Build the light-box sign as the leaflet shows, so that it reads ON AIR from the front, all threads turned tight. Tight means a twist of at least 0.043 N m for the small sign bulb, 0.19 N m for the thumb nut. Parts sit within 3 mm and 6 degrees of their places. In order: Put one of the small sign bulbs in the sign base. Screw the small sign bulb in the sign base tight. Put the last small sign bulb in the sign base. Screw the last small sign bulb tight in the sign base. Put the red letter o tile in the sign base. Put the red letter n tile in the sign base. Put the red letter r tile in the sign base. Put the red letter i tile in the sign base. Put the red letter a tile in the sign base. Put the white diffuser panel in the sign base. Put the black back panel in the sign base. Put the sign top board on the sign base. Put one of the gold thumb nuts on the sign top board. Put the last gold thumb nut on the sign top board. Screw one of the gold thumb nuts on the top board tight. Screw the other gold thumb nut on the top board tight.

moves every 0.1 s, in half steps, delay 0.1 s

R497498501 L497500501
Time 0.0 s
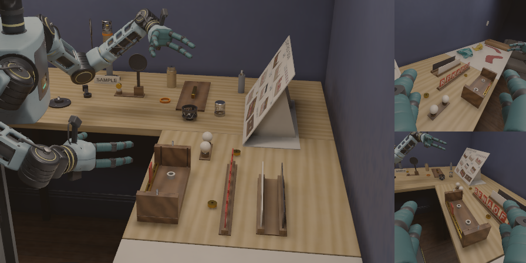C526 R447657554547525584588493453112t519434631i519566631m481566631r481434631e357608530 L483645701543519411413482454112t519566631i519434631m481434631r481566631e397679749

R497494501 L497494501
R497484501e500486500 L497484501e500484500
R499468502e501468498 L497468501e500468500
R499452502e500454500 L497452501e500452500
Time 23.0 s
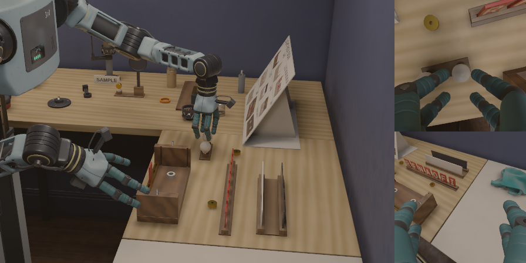C526 R464665528575557533540500408112t519434631i519566631m481566631r481434631e356660535 L510700661499600500464500407028t519522631i519478631m481478631r481522631e449641707

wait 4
L498498499
hold
L498498499
hold
hold
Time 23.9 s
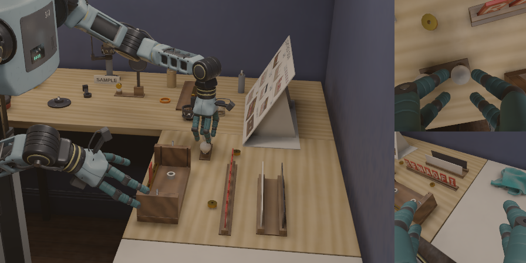C526 R464665528575557533540500408112t519434631i519566631m481566631r481434631e356660535 L510701660500600500464500407028t519522631i519478631m481478631r481522631e449642707

L500516500
L500532500
L499544502
L497544501
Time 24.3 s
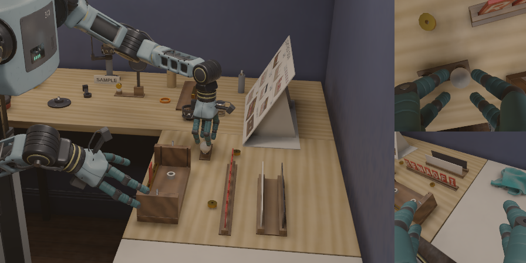C526 R464665528575557533540500408112t519434631i519566631m481566631r481434631e356660535 L510705660500600500464500407028t519522631i519478631m481478631r481522631e449643706

L497532501
L497518501t500494500i500505500m500506500r500494500
hold
L497502501t500494500i500505500m500506500
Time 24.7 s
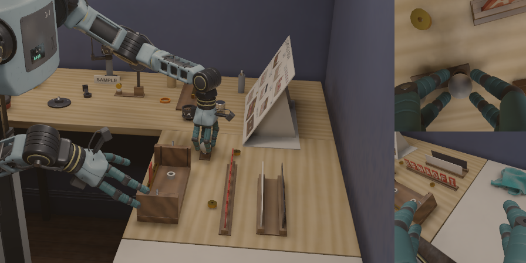C526 R464665528575557533540500408112t519434631i519566631m481566631r481434631e356660535 L510710660500600500464500407023t519519631i519480631m481480631r481520631e448644705

Lt500494500i500505500m500506500r500494500
Lt500494500i500505500m500506500r500494500
Lt500499500i500505500m500501500
L499500502t500497499i500502499m500503499r500498499
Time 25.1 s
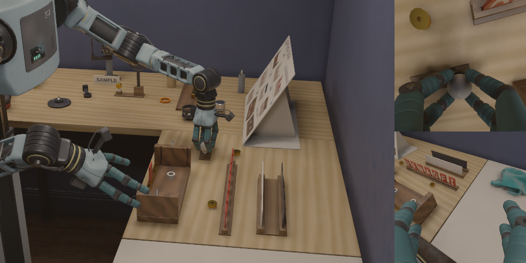C526 R464665528575557533540500408112t519434631i519566631m481566631r481434631e356660535 L510710660500600500464500407013t519514632i519484632m481485632r481514632e448644705

Lt500494497i500507497m500509496r500494497
Lt500491497i500510496m500513495r500490496
L499494502i500510496r500490496
L497486501m500511496
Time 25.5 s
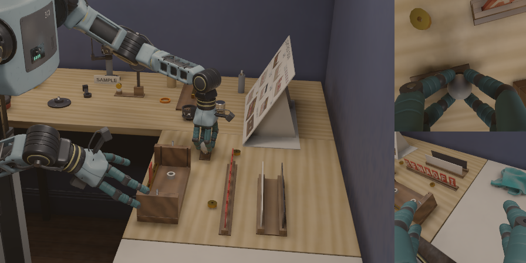C526 R464665528575557533540500408112t519434631i519566631m481566631r481434631e356660535 L510710660500600500464500407009t519512631i519486631m481487631r481513631e448644705

L497472501
L497458501
L499450502
L500450500
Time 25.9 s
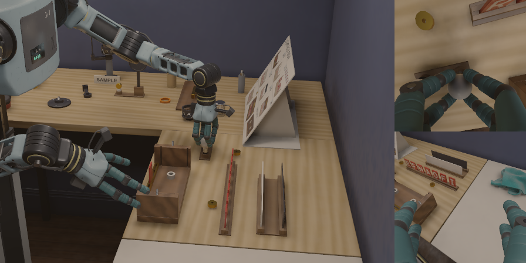C526 R464665528575557533540500408112t519434631i519566631m481566631r481434631e356660535 L510705660500600500464500407009t519511631i519486631m481487631r481512631e448644706

L500460500e509484508
L499476502
hold
hold
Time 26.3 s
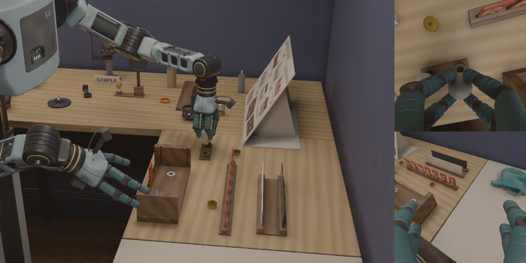C526 R464665528575557533540500408112t519434631i519566631m481566631r481434631e356660535 L510699660500600500464500407009t519511631i519486631m481487631r481512631e449641707

L497498501
hold
L497494501
L497474501
L497446496
L491422479500498500500
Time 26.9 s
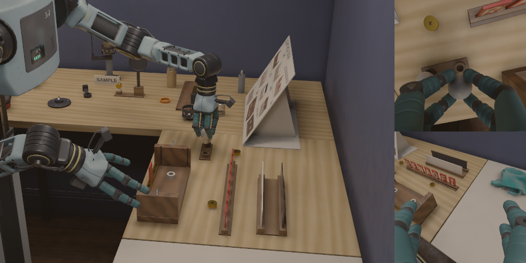C526 R464665528575557533540500408112t519434631i519566631m481566631r481434631e356660535 L510698660500600500464500407009t519511631i519486631m481487631r481512631e450641708

L481412457500496500500
L466434426500490500500
L454462401500486500500
L447486386499484502500
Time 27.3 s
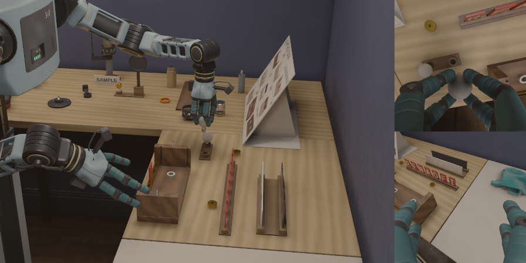C526 R464665528575557533540500408112t519434631i519566631m481566631r481434631e356660535 L507685654500600500466500406009t519511631i519486631m481487631r481512631e452639706

L446494380499484502500e510512425
L446498380500484500500e508510420
L445498382500484500500e506508416
L445498382500484500500e501508411
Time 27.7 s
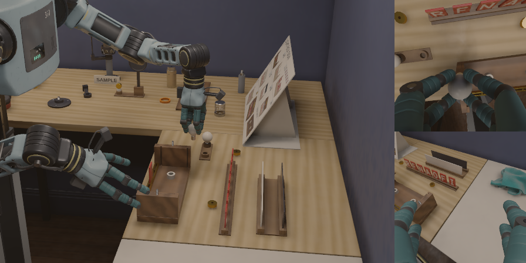C526 R464665528575557533540500408112t519434631i519566631m481566631r481434631e356660535 L499683633500600500476500403009t519511631i519486631m481487631r481512631e454641694

L446498380500482500500e497504407
L446500380498482499500e494500405
L445500382498484499500
L445500382498484499500
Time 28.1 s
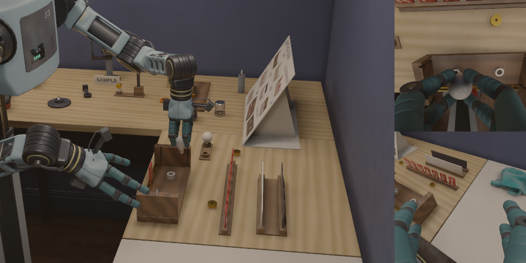C526 R464665528575557533540500408112t519434631i519566631m481566631r481434631e356660535 L490683612500600501486501401009t519511631i519486631m481487631r481512631e454642678

L448508388498484499500
L459542413498488499500
L473576446498492499500
L486590476
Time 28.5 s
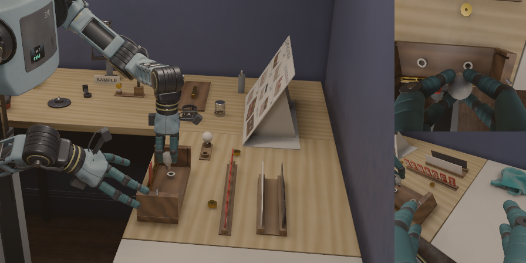C526 R464665527575557533540500408112t519434631i519566631m481566631r481434631e356660535 L482685592500600501495501400009t519511631i519486631m481488631r481512631e451641661

L496582495
L498558503
L500534504
L498516503
